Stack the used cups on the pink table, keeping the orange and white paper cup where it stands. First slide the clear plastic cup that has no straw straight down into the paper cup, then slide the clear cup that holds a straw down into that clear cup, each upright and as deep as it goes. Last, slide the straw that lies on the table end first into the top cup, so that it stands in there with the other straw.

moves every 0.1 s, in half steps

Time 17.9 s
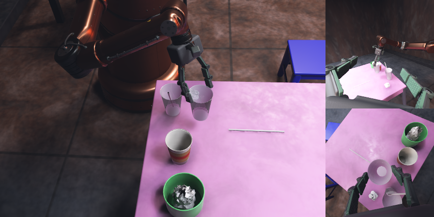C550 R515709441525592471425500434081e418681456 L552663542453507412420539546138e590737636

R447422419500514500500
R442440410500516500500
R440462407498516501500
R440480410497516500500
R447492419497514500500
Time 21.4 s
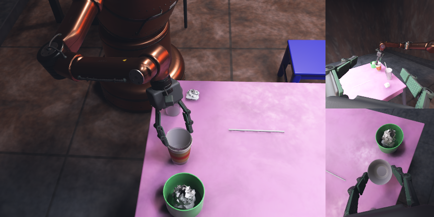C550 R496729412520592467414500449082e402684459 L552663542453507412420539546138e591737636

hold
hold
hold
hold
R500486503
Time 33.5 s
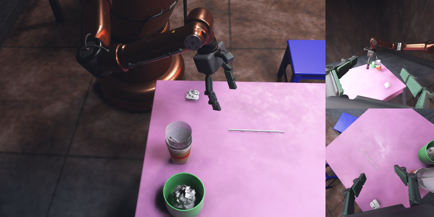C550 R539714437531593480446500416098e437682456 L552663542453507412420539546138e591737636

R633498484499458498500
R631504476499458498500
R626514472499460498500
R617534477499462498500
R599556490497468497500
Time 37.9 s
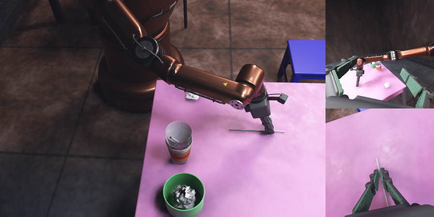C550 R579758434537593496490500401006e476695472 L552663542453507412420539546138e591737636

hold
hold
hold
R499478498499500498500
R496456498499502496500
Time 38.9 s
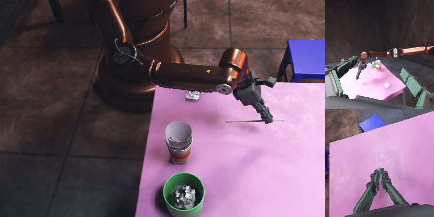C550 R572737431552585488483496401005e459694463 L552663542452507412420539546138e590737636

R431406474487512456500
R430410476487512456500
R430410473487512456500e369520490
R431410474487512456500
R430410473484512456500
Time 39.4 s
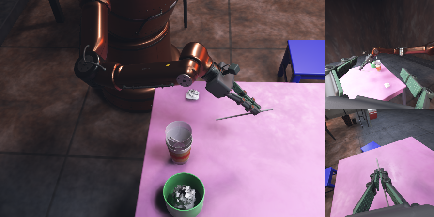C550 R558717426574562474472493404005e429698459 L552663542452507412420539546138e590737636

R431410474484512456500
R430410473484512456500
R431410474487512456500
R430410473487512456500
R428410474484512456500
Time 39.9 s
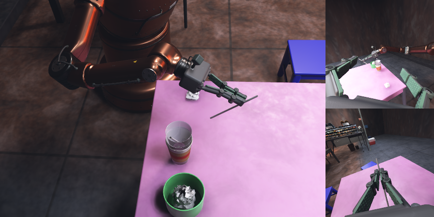C550 R543698420586533461461493408005e406699461 L552663542452507412420539546138e590737636

R426412471484514456500
R416418469484514456500
R405426465485514458500
R395444463485512460500
R394460461486510465500
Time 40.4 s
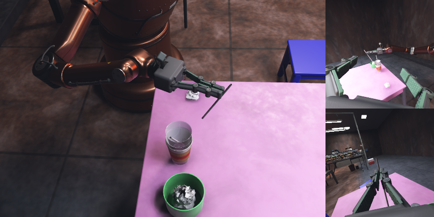C550 R524683413587501451451497413005e388704469 L552663542452507412420539546138e590737636

R400478462490508472500
R408488465492508478500
R423498471494506484500
R438502476497504487500
R462502485498502491500
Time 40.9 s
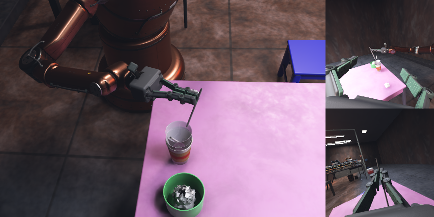C550 R507681407584486448447500415005e374704477 L552663542453507412420539546138e590737636

R481500493
hold
hold
hold
R497528503
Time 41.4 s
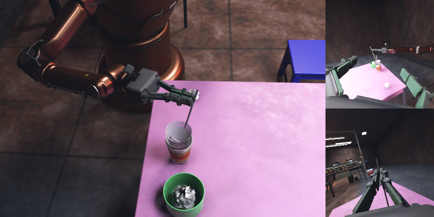C550 R505681406584485448447500415005e372703478 L552663542453507412420539546138e590737636

R495554507
R491584508
R489592509
R489594509
R491590511
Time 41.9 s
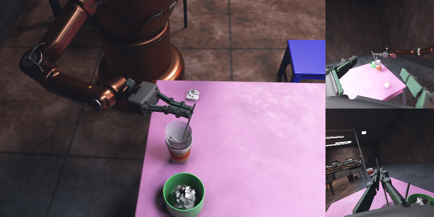C550 R504698408584485448447500415005e371710482 L552663542453507412420539546138e591737636

R492582509
R492570509e500536521
R492556506e500532518
R494542505e502524514
R497522503e500510506
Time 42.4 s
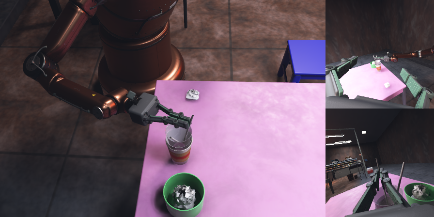C550 R502712409584485448447500415005e370716486 L552663542453507412420539546138e591737636

R498510501e501502502
hold
hold
hold
hold
R500498500500502500530
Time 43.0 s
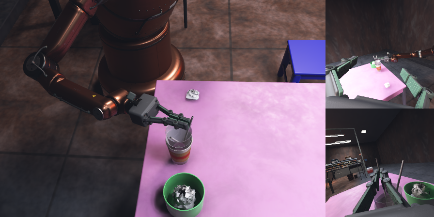C550 R502713409584485448447500415005e370717486 L552663542453507412420539546138e590737637

hold
hold
hold
hold
hold
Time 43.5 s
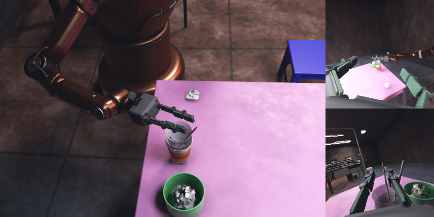C550 R502712409583485447446500416036e371718486 L552663542453507412420539546138e590737637

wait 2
R495498504
R482494513
R464486522500500503500
R447468534502500506500
R440444537506500510500
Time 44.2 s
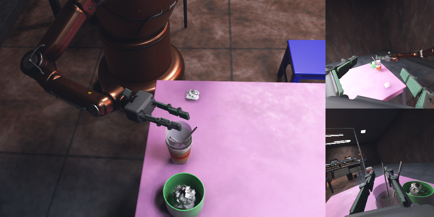C550 R497711412583486447446500416036e366715489 L552663542453507412420539546138e590737636

R446418535511500517500
R455404530512498521500
R465404524514498522500
R473414520512500521500
R479428518511500517500
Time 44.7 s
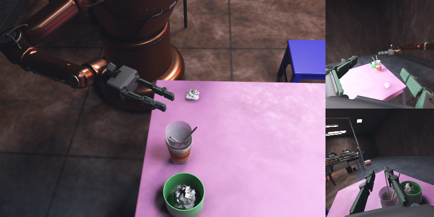C550 R487693418584503447446500416036e353689491 L552663542452507412420539546138e590737636

R485444513509500514500
R492464509
hold
hold
hold
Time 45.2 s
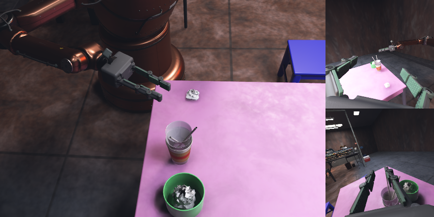C550 R486685420584511447447500416036e351675491 L552663542453507412420539546138e590737637

hold
hold
hold
hold
hold
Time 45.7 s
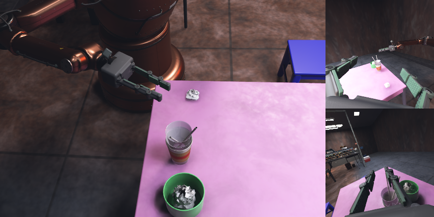C550 R486685420584510447447500415036e351676492 L552663542453507412420539546138e590737637

hold
hold
hold
hold
hold
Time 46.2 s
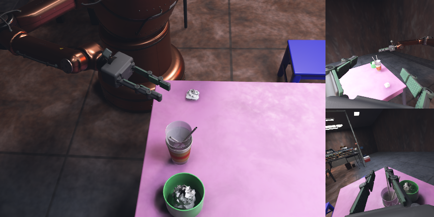C550 R486685420584510447447500416036e351676492 L552663542453507412420539546138e590737637

done
